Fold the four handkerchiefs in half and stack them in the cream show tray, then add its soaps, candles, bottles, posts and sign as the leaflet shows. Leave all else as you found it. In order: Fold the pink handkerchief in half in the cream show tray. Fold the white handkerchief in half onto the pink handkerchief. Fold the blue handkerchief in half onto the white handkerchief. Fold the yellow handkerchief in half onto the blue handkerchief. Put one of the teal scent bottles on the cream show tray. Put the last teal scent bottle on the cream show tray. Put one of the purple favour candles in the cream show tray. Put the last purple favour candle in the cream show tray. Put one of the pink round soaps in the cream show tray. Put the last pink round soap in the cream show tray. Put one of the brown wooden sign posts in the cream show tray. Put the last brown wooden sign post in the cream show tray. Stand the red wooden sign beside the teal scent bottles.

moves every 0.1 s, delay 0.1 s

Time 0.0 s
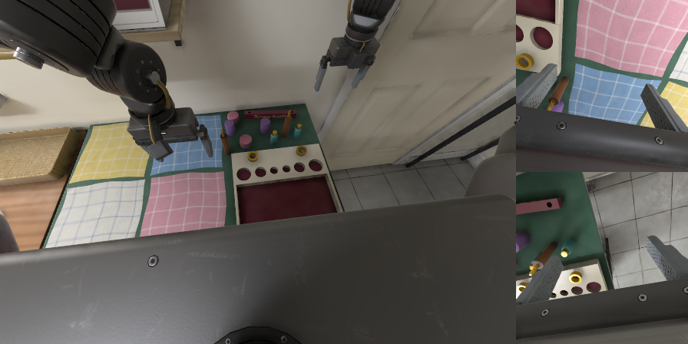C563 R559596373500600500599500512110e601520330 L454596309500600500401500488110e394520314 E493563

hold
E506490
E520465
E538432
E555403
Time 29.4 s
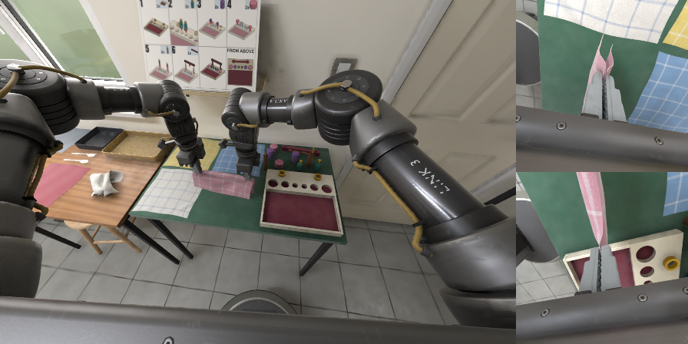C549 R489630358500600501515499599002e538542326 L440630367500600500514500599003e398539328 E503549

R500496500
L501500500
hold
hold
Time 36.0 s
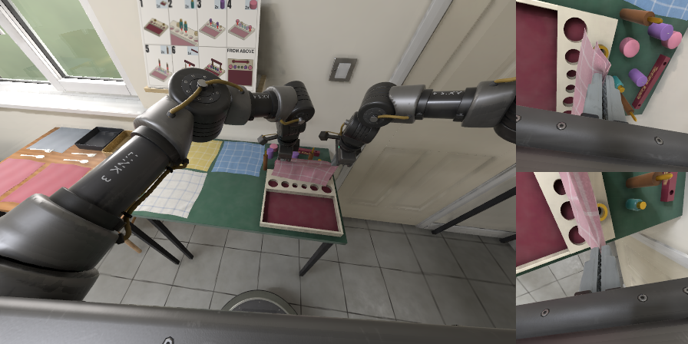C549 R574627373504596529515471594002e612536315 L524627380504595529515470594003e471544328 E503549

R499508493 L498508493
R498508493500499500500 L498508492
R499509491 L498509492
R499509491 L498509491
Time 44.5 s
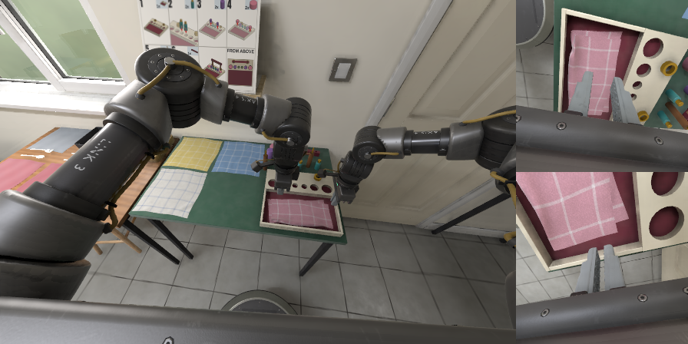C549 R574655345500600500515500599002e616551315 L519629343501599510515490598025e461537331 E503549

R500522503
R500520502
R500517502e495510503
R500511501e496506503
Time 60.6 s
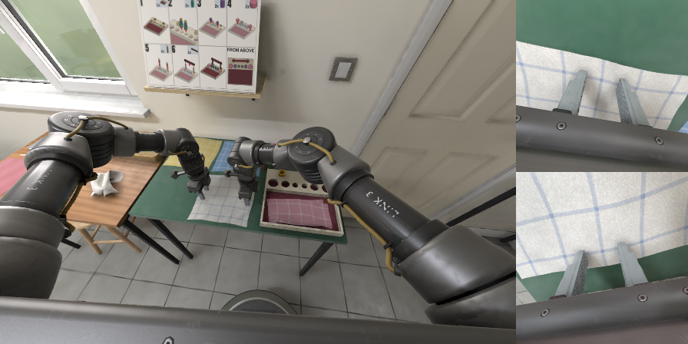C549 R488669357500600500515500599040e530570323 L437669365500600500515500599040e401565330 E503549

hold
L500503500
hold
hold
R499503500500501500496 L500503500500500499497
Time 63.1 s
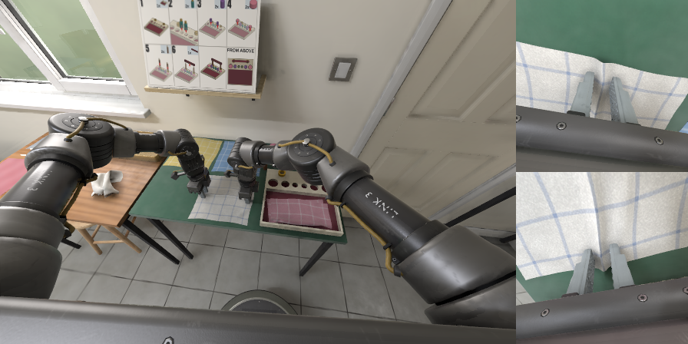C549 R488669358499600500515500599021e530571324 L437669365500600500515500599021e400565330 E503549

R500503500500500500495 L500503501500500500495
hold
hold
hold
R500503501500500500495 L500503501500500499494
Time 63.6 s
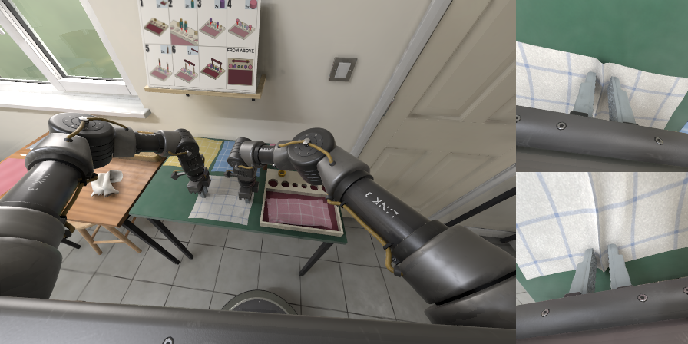C549 R488669358500600500515500599017e530571324 L437669365500600500515500599017e401565331 E503549

hold
hold
hold
R500503500500500500496 L500503500500500500497
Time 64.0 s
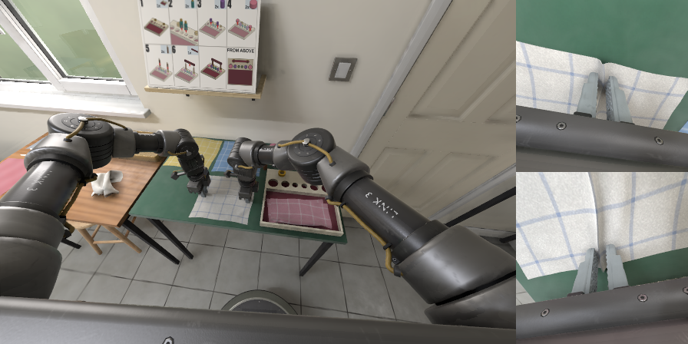C549 R488669358500600500515500599013e530571324 L437669365501600500515500599012e400565330 E503549

L500503500500500500505
hold
L500503501
R500503501499500500497 L500503501500500500505
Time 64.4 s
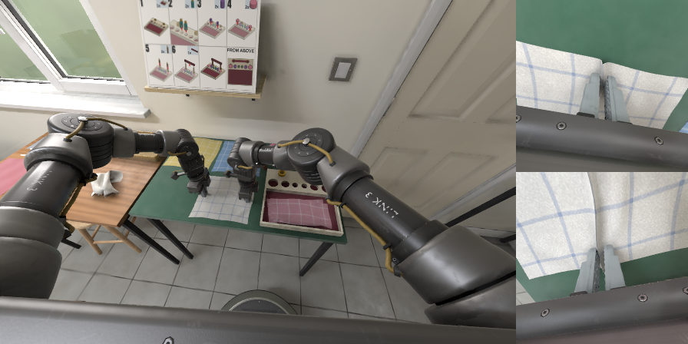C549 R488669358500600501515499599009e530571324 L437669365500600500515500599008e400565330 E503549

hold
R500503501500500500504 L500503501500500500490
hold
R500503501500500500495
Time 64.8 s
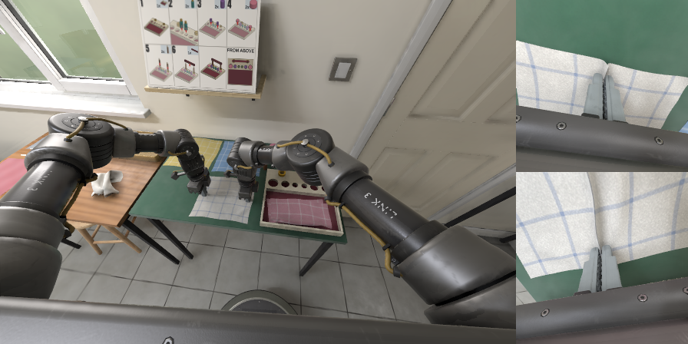C549 R488669358500600500515500599003e530571324 L437669365500600500515500599002e400565331 E503549

hold
hold
hold
hold
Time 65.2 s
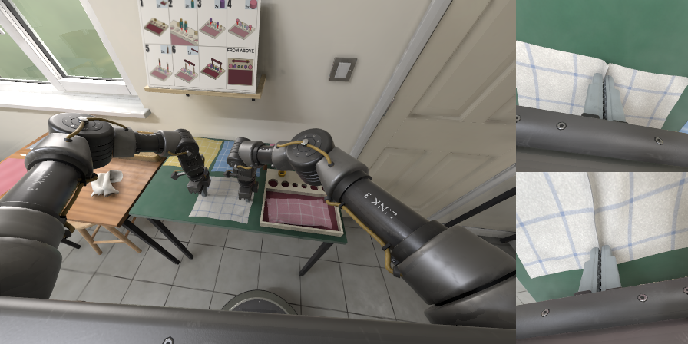C549 R488669358500600500515500599002e530571324 L437669365500600500515500599002e400565331 E503549

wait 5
R500499501 L500499501e500496500
R500494501 L500494501e499493500
R500488501e507494502 L500488500e499490499
R500484500 L500484499
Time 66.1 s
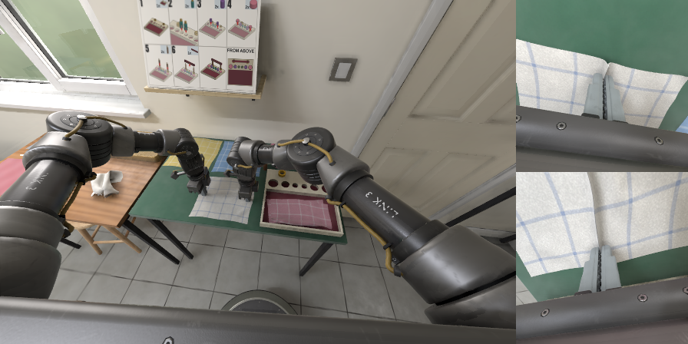C549 R488667357500600500515500599002e531570323 L438668364500600500515500599002e400563330 E503549

R501481499 L500481499
R501478499 L500479500
R500477500 L500477500
R500476500 L500476500
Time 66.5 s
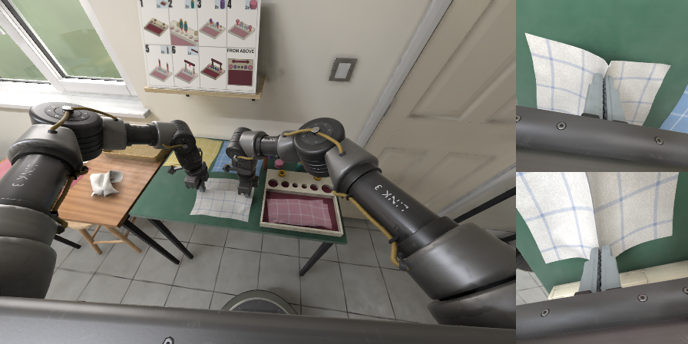C549 R488660357500600500515500599002e533565325 L437660365500600501515499599002e399559330 E503549

R501475499 L500474500
R501473500 L500473499
R500473500 L500473500
R500474499 L500474500
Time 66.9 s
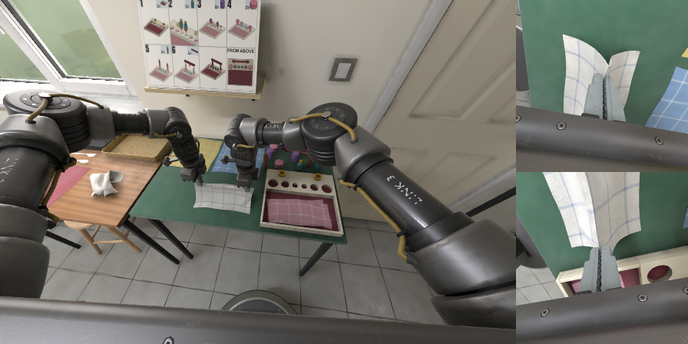C549 R488647357500600500515500599002e536556326 L437647365501600501515499599002e396550328 E503549

R500474500 L500474500e499482498
R500475500 L500475500e500482498
R500477500 L500477500e498483497
R500478500e503480499 L500479500
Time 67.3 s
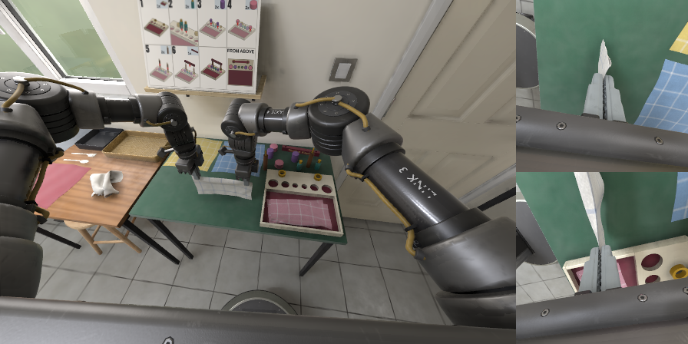C549 R488638357500600500515500599002e537550327 L437638365500600500515500599002e395545328 E503549

R501481500e502478498 L500480500
R501483500e502482498 L500483499
R500486499e500487498 L500486500
R500489500 L500489500
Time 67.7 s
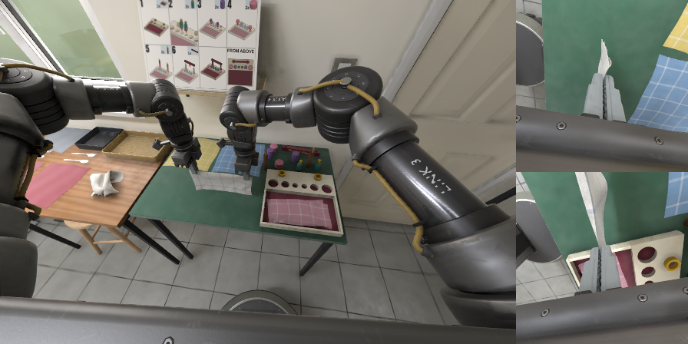C549 R488629357500600500515500599002e537541326 L437629365501600500515499599002e395538326 E503549

R500495500500500500500 L500494500
hold
hold
hold
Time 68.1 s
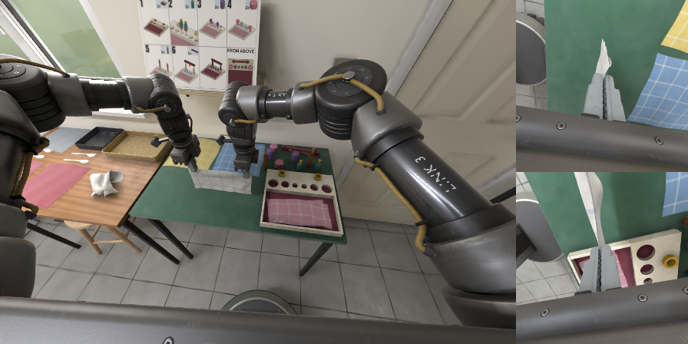C549 R488628357500600500515500599002e537540326 L437628365500600500515500599002e395537326 E503549

hold
hold
hold
hold
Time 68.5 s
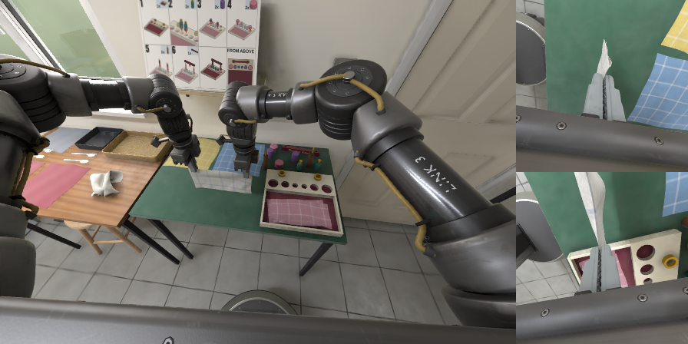C549 R488628357500600500515500599002e537540326 L437628365500600500515500599002e395537326 E503549

hold
hold
hold
hold
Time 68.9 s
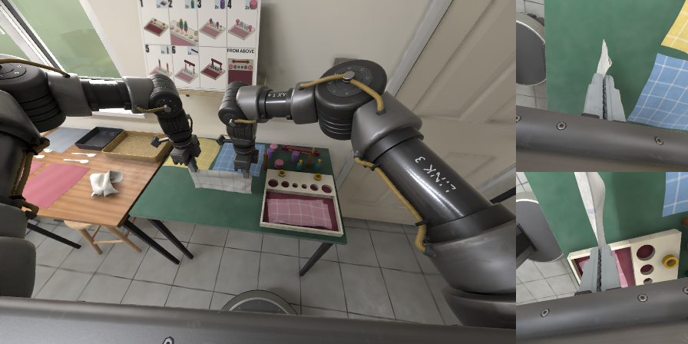C549 R488628357500600500515500599002e537540326 L437628365500600500515500599002e395537326 E503549

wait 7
R506499500501500500500 L506499501
R513498501 L513499501501500500500
R518498502502500500500 L518498502502500500500
R520499502 L520498502
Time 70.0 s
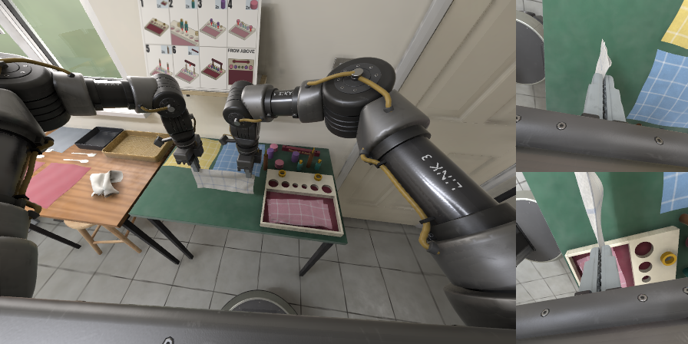C549 R491627358500600501515499599002e541539326 L441628365501600501515499599002e397537327 E503549

R521498502502500499500 L520498502502500500500
R521498502502500499500 L521498502502500499500
R522498502502500499500 L523498503502500499500
R525499502502500500500 L525498504503500500500
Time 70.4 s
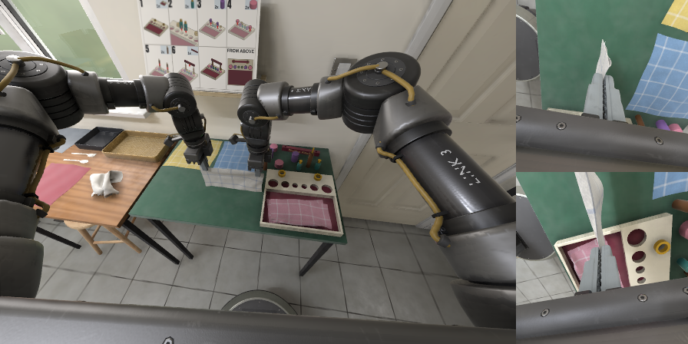C549 R500627359501600504515495599002e549538328 L449627366501600504515496599002e402537329 E503549

R527499503503500500500 L527498504503500500500
R528499503 L528499503503500499500
R529498504502500499500 L528499503503500499500e521497505
R529498504503500499500 L528499504503500500500
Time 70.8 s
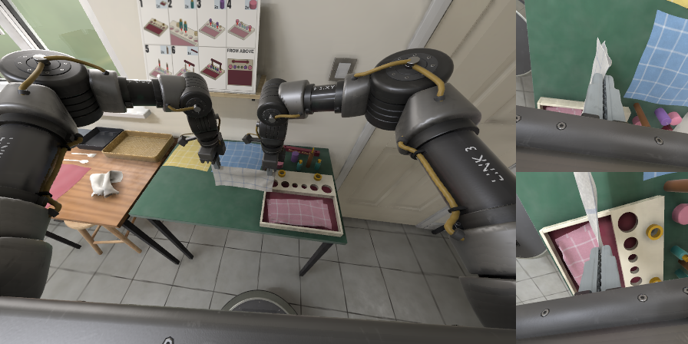C549 R513626360501600508515492599002e563537329 L462626368502600509515491599002e412537332 E503549

R529499504503500499500 L529499504503500500500
R530499505503500499500e526494497 L530499504503500499500
R531499505503500499500e526494496 L531499505503500499500
R530499504503500499500e526497496 L530499505503500500500
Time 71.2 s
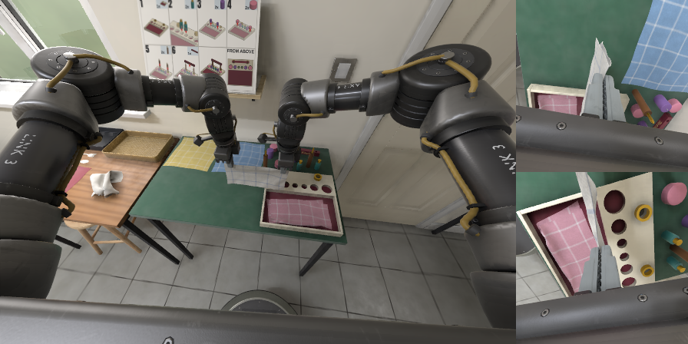C549 R526626363502599513515487598002e575535328 L475626370502599513514487598002e423537334 E503549

R530500504503500499500e527498495 L530500505504500500500
R531500505503500500500e528497494 L531500505504500499500
R531500505503500500500 L531500505503500499500
R530500506503501499500 L530500505503500500500
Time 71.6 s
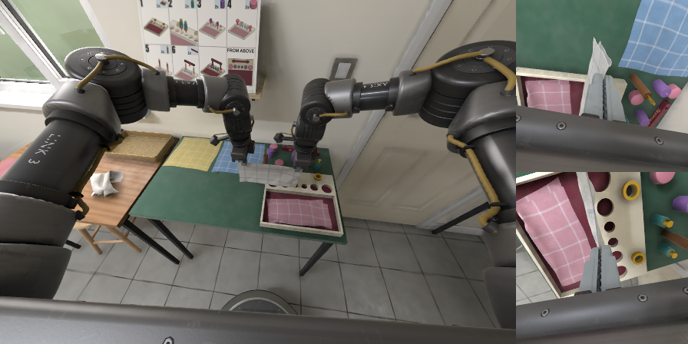C549 R537626364502599517515483597002e583534326 L487626372503599517514483597002e432538335 E503549

R529501506503500499500 L530501505503500500500
R529501506503500499500 L529501505503501499500
R528501505503500500500 L528501505503501499500
R527501505503500500500 L527501505504500499500
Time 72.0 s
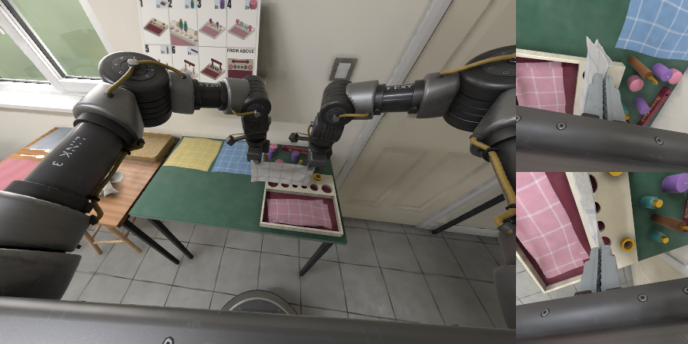C549 R551626367503598522515478596002e596534323 L501626375504598521515479597002e446540334 E503549

R526501505503500499500 L526501504
R525501505503500499500 L525501504503500500500
R524501505503500500500e517499492 L523501505503500500500
R522502505502500500500 L522501505503500499500
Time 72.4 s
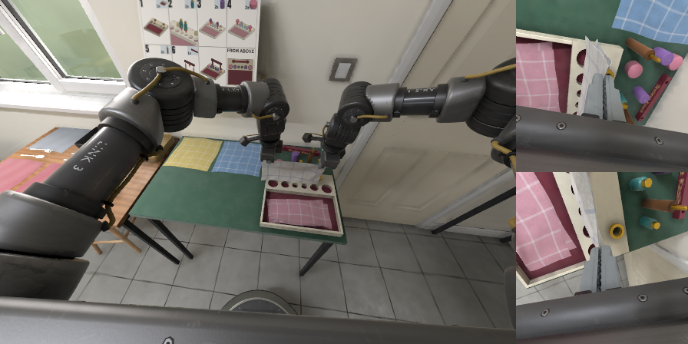C549 R561627369504597525514474596002e603535320 L510627376504597525515475596002e455541333 E503549

R521501505502500500500 L521501504502500499500
R519501504502500499500 L518502504502500500500
R517501504502500499500 L516502503502500500500
R514501503 L514501502502500500500
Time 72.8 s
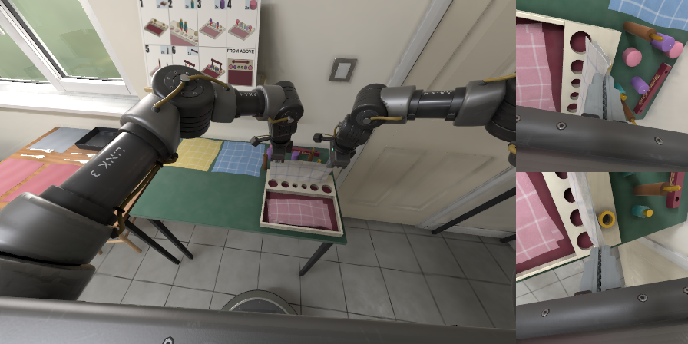C549 R569627371504596528514471595002e609535317 L519628378504596527514472595002e464544331 E503549

R508501502501500500500 L508500502
hold
hold
hold
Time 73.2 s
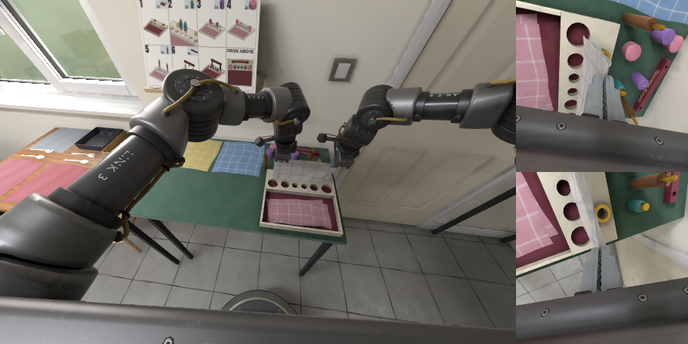C549 R572628372504596529514470594002e611536316 L522628379504596529514471595002e468545330 E503549

hold
hold
R500503498 L500503498
R499506496 L500506496
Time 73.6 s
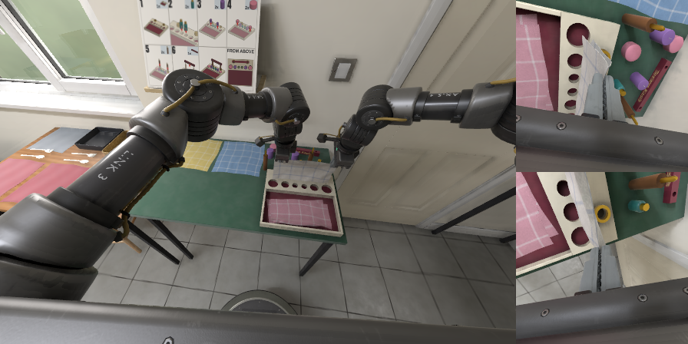C549 R572628372504596529514470594002e611536316 L522628379504596529514471595002e468545330 E503549

R499508494 L499508494
R499509494 L499509493
R499510493 L499510493e496501501
R499510492 L498510493
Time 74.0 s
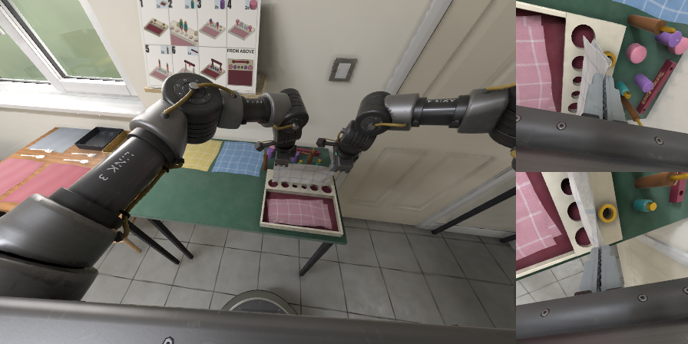C549 R572632370504596529514470594002e612538316 L522632376504596529514471595002e467546330 E503549

R498510491 L498510492
R498511491 L498510491
R498511490 L498511489501500500500
R498511489501500500500 L498511489
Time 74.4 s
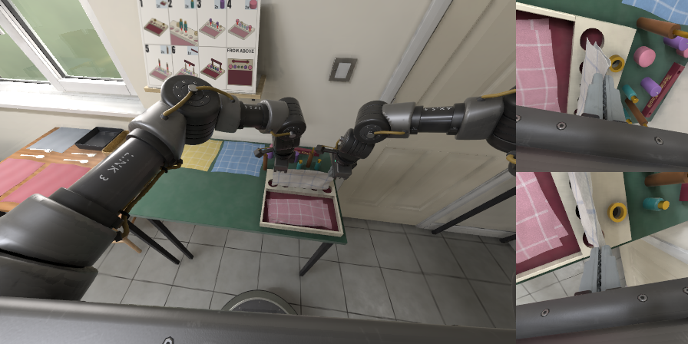C549 R571637365504595529514470594002e614541316 L521637372504595529514470594002e465548331 E503549

R498511489 L498511488501500499500
R499511488501500500500e501504500 L498510488501500499500
R498510487501500500500 L498511487501500500500
R497510486502500500500 L498511486501500500500
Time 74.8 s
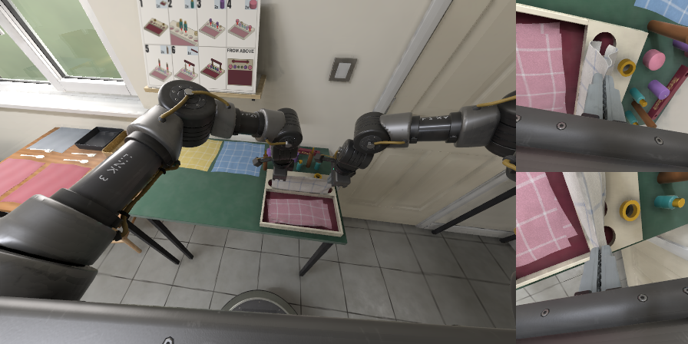C549 R571641361504595531514469594002e614543316 L520641368505595531514469594002e463550332 E503549

R498510485 L498510485502500500500
R498509485502500499500 L498509485502500500500
R498509484503500499500 L497509484502500500500
R497509484 L497509484502500500500
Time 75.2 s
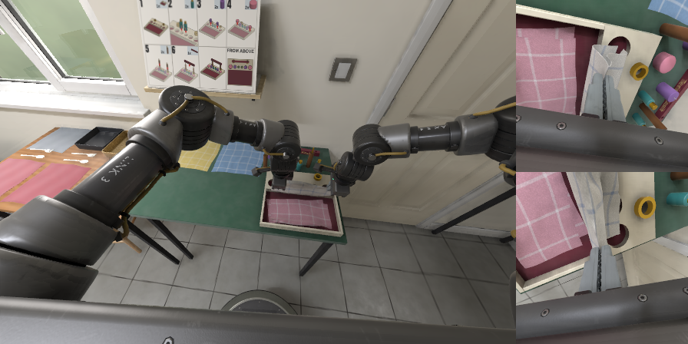C549 R570645355505594534514466593002e615546315 L519645362505594533514466593002e462553333 E503549

R497509484502500500500 L497508485503500499500
R498508484503500500500 L497508484503500499500
R498508484503500500500 L497509484502500500500
R497509485502500499500 L498509484502500500500
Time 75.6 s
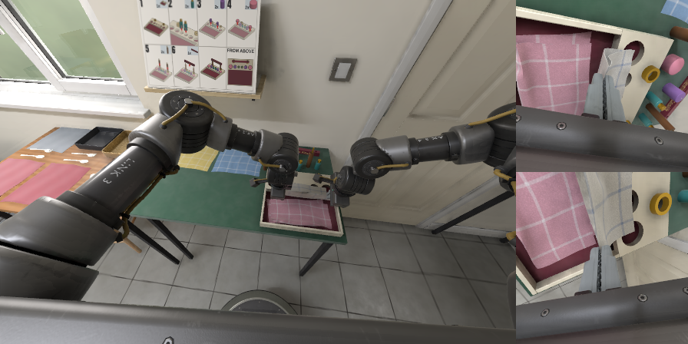C549 R569649347505593538514462591002e616550315 L518649354506593537514462592002e461556333 E503549

R497509485502500499500 L498509485502500500500
R497509486 L497509486502500500500
R498510486502500500500e496507503 L497510486502500500500e505505497
R499510486502500500500e496507503 L498510486502500500500
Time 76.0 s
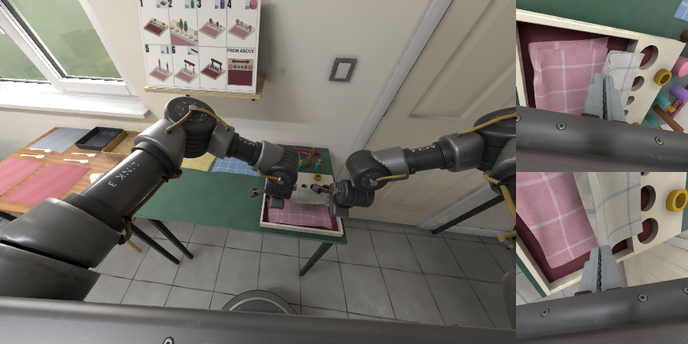C549 R568653342506592540514460591002e615553316 L517653349506592540513460591002e462558333 E503549

R498509486502500500500e500515500 L498509487502500500500
R498509487502500499500e501521500 L498509487502500500500
R498508489 L499508488
R498509488502500500500 L498509488501500500500
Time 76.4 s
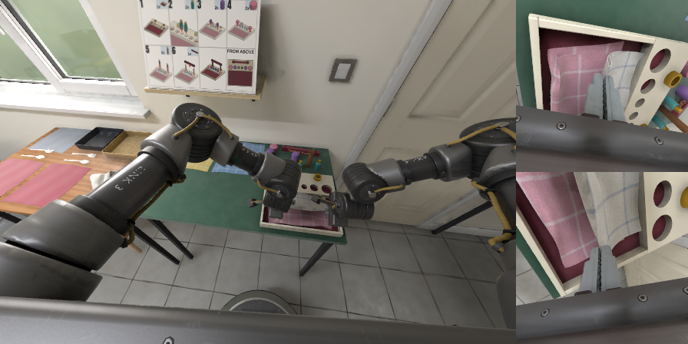C549 R567658336506590542514457589002e614561317 L517658342506590543514457589002e464562332 E503549

R498507489502500500500 L498507489502500499500
R498507489 L498507490
R499507491501500499500 L498506490501500500500
R499506491 L498506490501500500500
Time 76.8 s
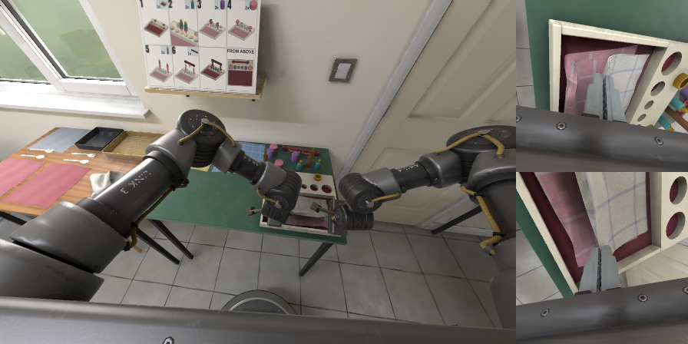C549 R566660332506590544514455589002e613564317 L516660339507589544513455588002e466564331 E503549

R499505492501500500500 L499506492
R499505493501500500500 L499505494501500500500
R499503496
hold
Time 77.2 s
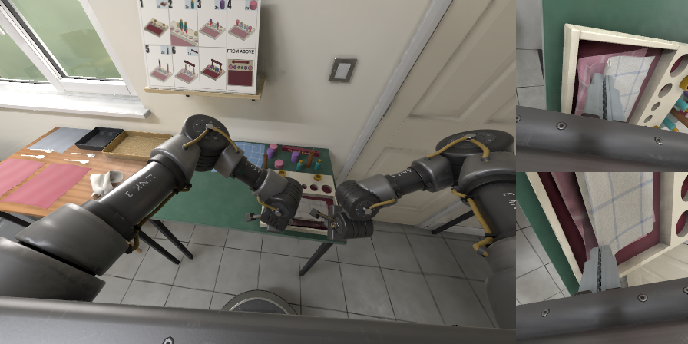C549 R566663328507589545513454588002e610567318 L515663335507589546513454588002e467567330 E503549

hold
L500500499
R500500500
R500502498 L500502498
R500504497501500500515 L499504498500500500514
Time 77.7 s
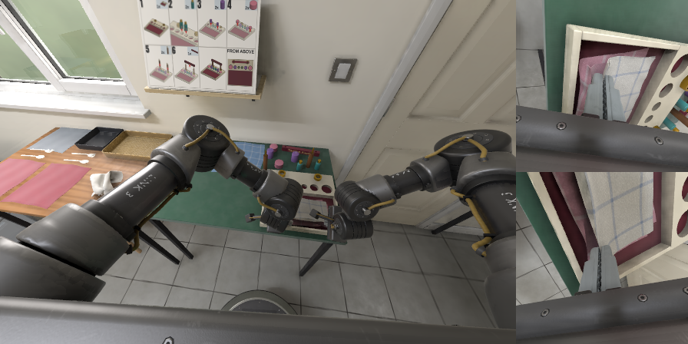C549 R566663328507589545513454588002e610568318 L515663335507589545513454588002e467567330 E503549

R500503500501500500511 L499503500500500500511
R500500502500500500516 L500500502500500500520
R500498504 L501498503
R500498503500500500507 L501498503500500500508
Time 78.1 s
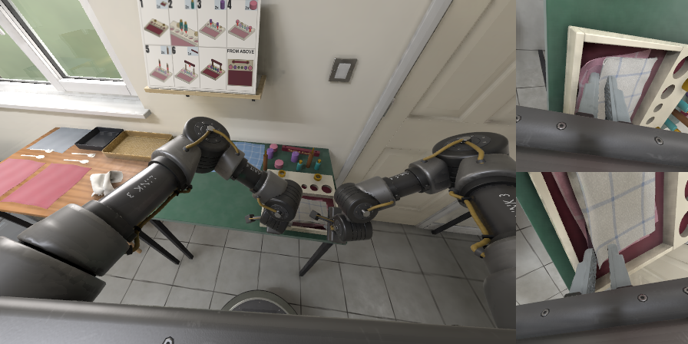C549 R566664328507589546513454588022e610568318 L515664335507589545513454588022e467568330 E503549

L500498502
R500499500
R500498499 L499498499
R500495498 L499496498
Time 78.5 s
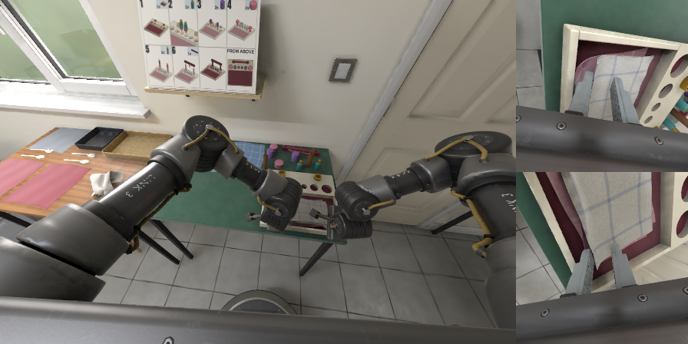C549 R566663329507589546514454588024e611568318 L516663336507589545513454588024e467567330 E503549

R499490496 L500491497
R499485496 L500486496
R499483497497500500500 L499483496499500500500
R500482498495500500500 L499483498496500501500
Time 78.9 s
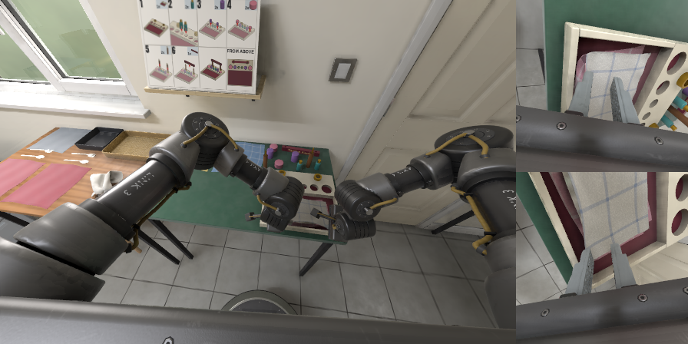C549 R566659328507589546513454588024e609564319 L515659335507589545513454588024e467565330 E503549

R500482501493500501500 L500483500494500501500e494482503
R501481503491500501500 L500482503492500501500e492479505
R500481505491500501500 L501482504492500501500e494476503
R499480506491500501500 L500481505493500502500e495474501
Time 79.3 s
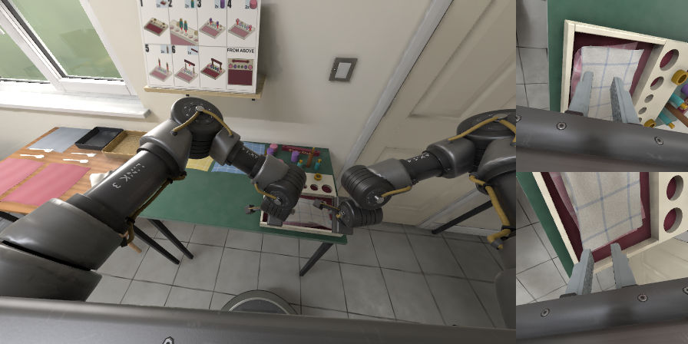C549 R566650328506593537514463592024e612554318 L515651335506592538514461591024e465556332 E503549

R498481508492500502500 L499480508494500501500e494476501
R498482509492500502500 L497482510494500501500
R497482511492500501500 L497481512494500501500
R495483513492500501500e498481499 L496482514495500501500
